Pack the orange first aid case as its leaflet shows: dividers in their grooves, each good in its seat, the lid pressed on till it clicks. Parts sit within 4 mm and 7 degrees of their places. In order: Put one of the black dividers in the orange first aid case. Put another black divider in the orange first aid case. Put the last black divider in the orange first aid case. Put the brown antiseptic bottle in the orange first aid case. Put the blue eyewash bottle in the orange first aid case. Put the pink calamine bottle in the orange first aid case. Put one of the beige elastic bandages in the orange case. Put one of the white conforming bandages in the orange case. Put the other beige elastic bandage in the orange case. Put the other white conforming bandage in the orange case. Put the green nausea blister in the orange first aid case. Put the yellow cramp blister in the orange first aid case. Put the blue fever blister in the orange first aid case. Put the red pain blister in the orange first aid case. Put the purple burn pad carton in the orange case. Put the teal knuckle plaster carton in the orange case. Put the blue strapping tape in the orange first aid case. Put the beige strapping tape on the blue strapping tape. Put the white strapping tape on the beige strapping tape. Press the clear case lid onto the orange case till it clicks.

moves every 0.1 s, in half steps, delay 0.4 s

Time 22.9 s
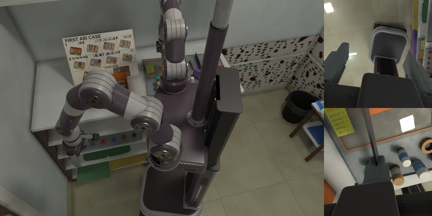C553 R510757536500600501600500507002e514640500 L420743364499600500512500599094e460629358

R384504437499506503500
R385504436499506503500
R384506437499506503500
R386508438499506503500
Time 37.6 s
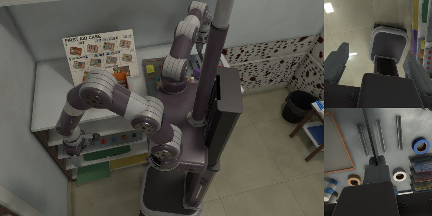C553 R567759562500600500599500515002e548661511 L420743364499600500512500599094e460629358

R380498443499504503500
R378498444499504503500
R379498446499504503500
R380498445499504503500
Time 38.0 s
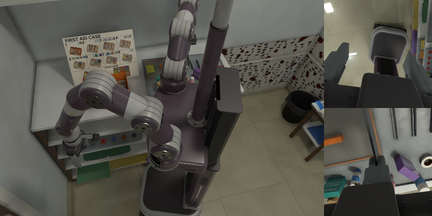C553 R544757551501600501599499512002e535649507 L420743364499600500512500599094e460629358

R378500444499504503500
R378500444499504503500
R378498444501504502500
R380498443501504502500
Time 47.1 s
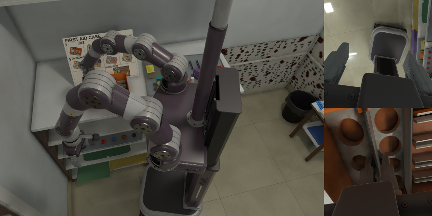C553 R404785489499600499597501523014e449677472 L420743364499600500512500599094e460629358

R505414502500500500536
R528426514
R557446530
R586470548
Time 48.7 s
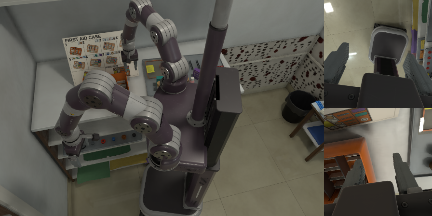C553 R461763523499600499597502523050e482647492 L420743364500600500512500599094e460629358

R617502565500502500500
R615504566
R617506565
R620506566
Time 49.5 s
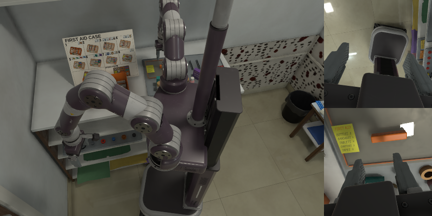C553 R511765551498600499597502522050e513652509 L420743364500600500512500599094e460629358

R550502526
R525500513
hold
R502498499
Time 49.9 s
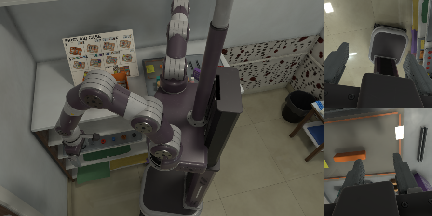C553 R533767564498600499597502522050e527660515 L420743364499600500512500599094e460629358

hold
hold
hold
hold
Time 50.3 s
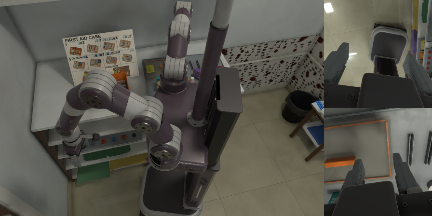C553 R538767567499600499598501522050e531664516 L420743364499600500512500599094e460629358

R498498496
hold
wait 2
B497499500
B489496500
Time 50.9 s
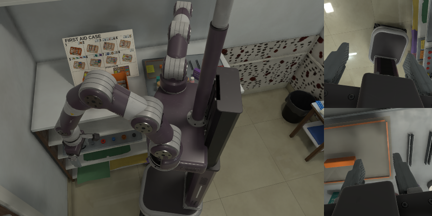C553 R538767567499600499598501522050e531663516 L420743364499600500512500599094e460629358

B477492500
B466488500
B455484500
B448481501
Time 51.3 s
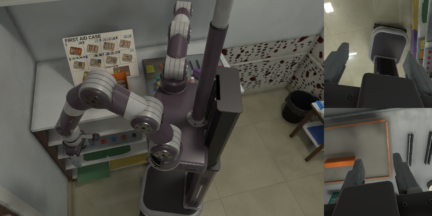C553 R538767567500600499598501522050e531663516 L420743364500600500512500599094e460629358

B443480501
B440479500
R499498498 B441479500
B443480500
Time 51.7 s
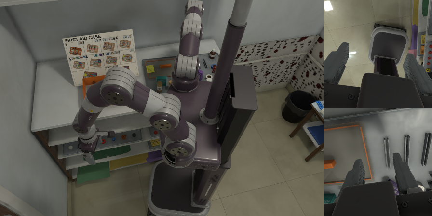C553 R552767570499600499598501522050e546664519 L434743367499600500512500599094e475629361

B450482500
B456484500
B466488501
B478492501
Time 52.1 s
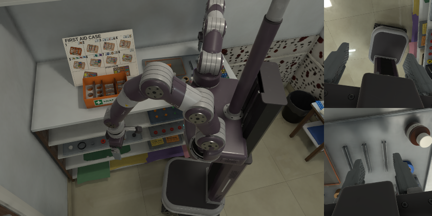C553 R581767577499600499597501522050e571664525 L464743374499600500512500599094e501629367

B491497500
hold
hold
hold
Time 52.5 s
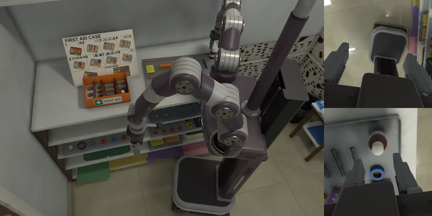C553 R600767581499600499597501522050e591663530 L483742378499600500512500599094e520629371

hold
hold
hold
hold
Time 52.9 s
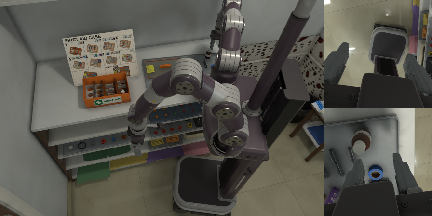C553 R599767581499600499597501522050e593663530 L482743378500600500512500599094e523629372

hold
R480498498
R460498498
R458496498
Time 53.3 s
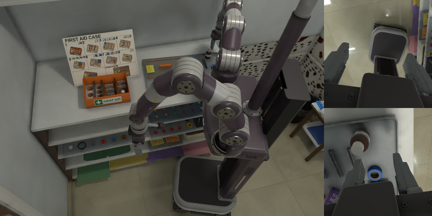C553 R600767581499600499597501522050e593664530 L483743378499600500512500599094e523629372

R467496499
R481496497
hold
hold
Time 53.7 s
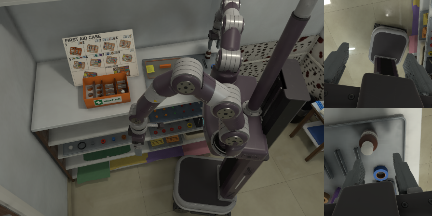C553 R594767581499600499597501522050e591663530 L483743378499600500512500599094e523629372

R502498499
R500500500
R501506506
R499512513502498499500
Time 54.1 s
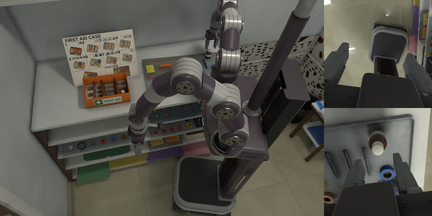C553 R591767581499600499597501522050e588663530 L483743378499600500512500599094e523629372

R499522513
R499528509
R501534502
R500534500
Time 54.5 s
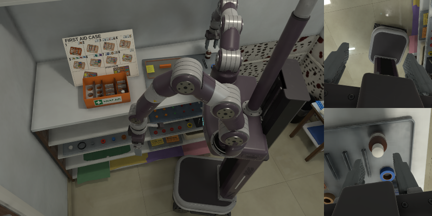C553 R591768582499600499597501523050e588664531 L483743378499600500512500599094e523629372

R501522497
hold
hold
R501498497500500500460
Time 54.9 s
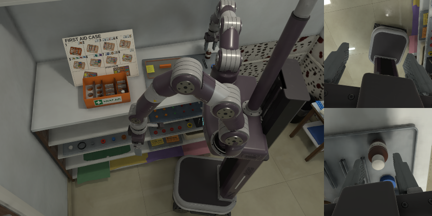C553 R591775584500600500597501523050e588670533 L483743378499600500512500599094e523629372

R501498497
hold
hold
hold
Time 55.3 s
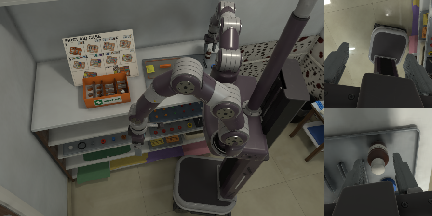C553 R591777584500600500597500523049e588672534 L483743378499600500512500599094e523629372

hold
R501474497
R500450500
R500430500
R501422497
R501418497
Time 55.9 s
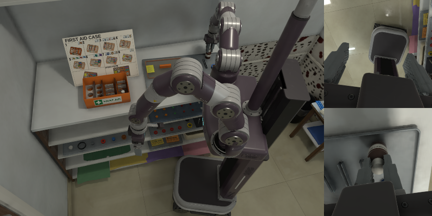C553 R591777584500600500597500523021e588672534 L483743378499600500512500599094e523629372

R497420497
R472432486
R441446473
R410470458
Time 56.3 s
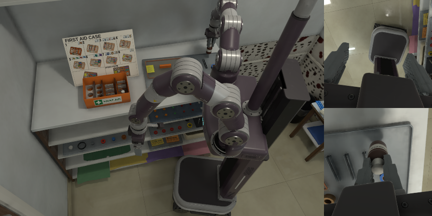C553 R591766584500600500597500523021e587662531 L483743378499600500512500599094e523629372

R388488448
R380498445
R380498445
R382498444
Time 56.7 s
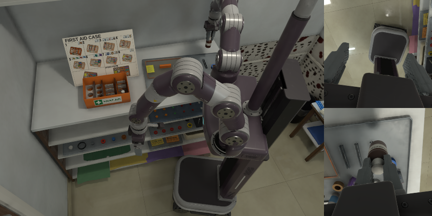C553 R584750581500600500597500523021e584651526 L483743378499600500512500599094e523629372

R382498444
R380500445
R379500446
R380502445498502501500
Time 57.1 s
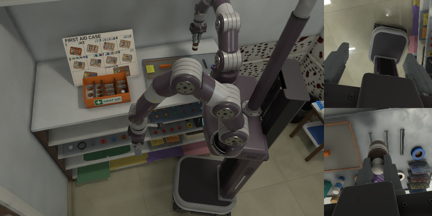C553 R559749570500600500597500523021e570645520 L482743378499600500512500599094e523629372

R380504443
R380506445501500502500
R381506447
R388508448
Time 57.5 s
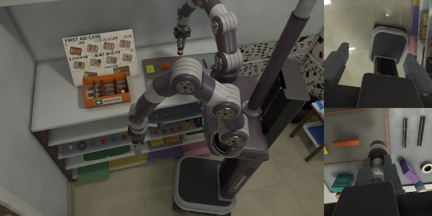C553 R534749559500600500597500523021e556644514 L482743378499600500512500599094e523629372

R399508452
R422506461
R448502475
R475500487
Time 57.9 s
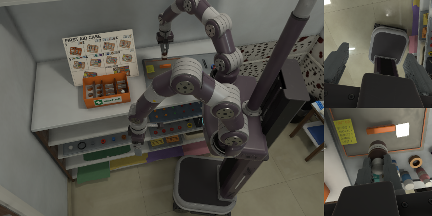C553 R508751547501600500597499523021e541648508 L482743378499600500512500599094e523629372

hold
hold
hold
hold
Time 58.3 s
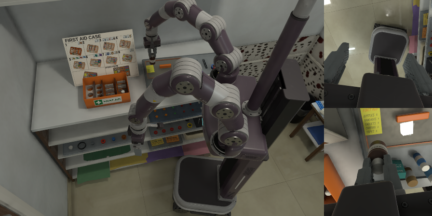C553 R491752540500600500597500523021e532653503 L482743378499600500512500599094e523629372

B504502500
B512506500
B521511500
R494498496 B529516500
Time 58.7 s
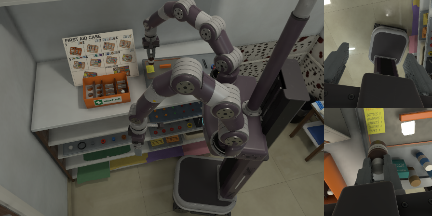C553 R489753539499600500597501523021e531653503 L483743378499600500512500599094e523629372

B536520500
B543523501
R499498498 B549526501
B554529501
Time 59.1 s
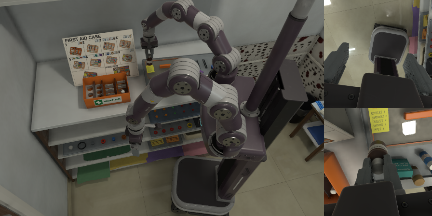C553 R485752537499600499597501523021e526653501 L479742376499600500512500599094e518629370

B557531500
B560532500
B561533501
B561533501
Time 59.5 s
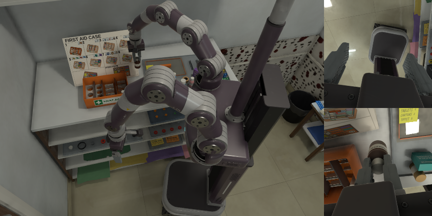C553 R468752530499600500597501523021e507653494 L462743369499600500512500599094e499629362

B560532501
B557531501
B553529501
B548526500
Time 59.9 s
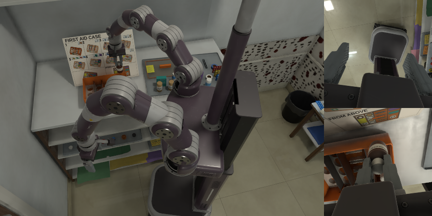C553 R438753518500600500597500523021e480653483 L432743357500600500512500599094e472629352

B542522500
B535519500
B528515501
B519510501
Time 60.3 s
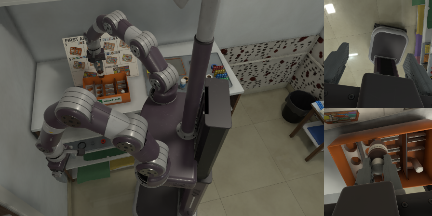C553 R411753508500600500597500523021e454653472 L406743347500600500511500599094e447629341

B511506500
hold
hold
hold
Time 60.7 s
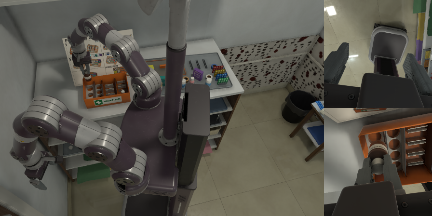C553 R395752501500600500597500523021e437653466 L389743340500600500511500599094e430629334

hold
hold
hold
hold
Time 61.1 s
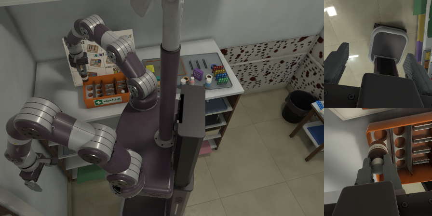C553 R392752500499600500597501523021e434653464 L387743339499600500511500599094e427629333

hold
R512506502
R517518504501502502500
R514536503
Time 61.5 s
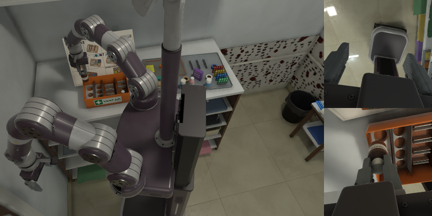C553 R392753500500600500597500523021e434653464 L386743339500600500511500599094e427629333

R506546499
R504554498502500499500
R501552497
R503542497
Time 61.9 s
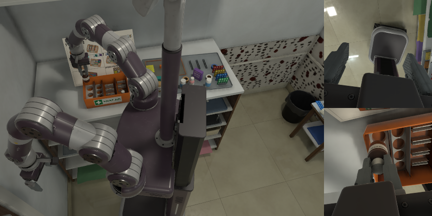C553 R394755500499600500597501523021e435654465 L387743339499600500511500599094e427629333

R503528497
R501512497
hold
hold
